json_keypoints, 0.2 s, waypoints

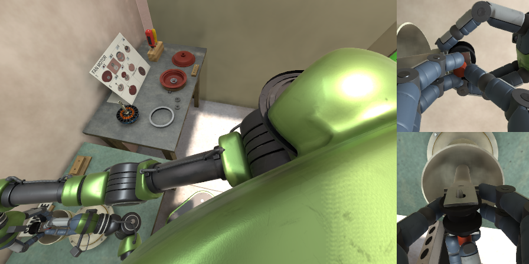R 375 395 315, 0 0 -100, 83 -56 0, 27, tips 0 -23 144, 12 22 146, -12 22 146. L 352 361 330, 55 84 -3, 24 -11 97, 1, tips 0 10 144, 12 -8 147, -12 -9 146. Base. Camera 84 -37 912, 38 -30 -87, -61 -79 0
{"right": {"points": [375.1, 394.7, 435.0, 355.6, 407.8, 315.0, 395.0, 381.2, 315.1], "thumb": [0.0, -22.7, 144.3], "index": [11.5, 21.9, 146.4], "middle": [-11.5, 21.8, 146.2]}, "left": {"points": [286.8, 260.8, 334.6, 354.9, 360.0, 340.4, 350.0, 362.4, 320.4], "thumb": [0.0, 9.8, 144.3], "index": [11.5, -7.6, 146.6], "middle": [-11.5, -8.5, 146.1]}, "base": [0.0, 0.0, 0.000]}

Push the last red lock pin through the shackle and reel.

{"right": {"points": [374.6, 394.0, 435.4, 360.9, 402.9, 315.4, 388.0, 384.6, 315.4], "thumb": [0.0, 6.3, 131.3], "index": [11.5, -4.1, 136.5], "middle": [-11.5, -1.5, 137.0]}, "left": {"points": [293.6, 271.5, 333.7, 361.9, 370.5, 339.2, 357.2, 372.8, 319.9], "thumb": [0.0, -0.8, 139.7], "index": [11.5, 0.7, 143.3], "middle": [-11.5, -0.1, 142.5]}, "base": [-0.1, -0.1, 0.000]}
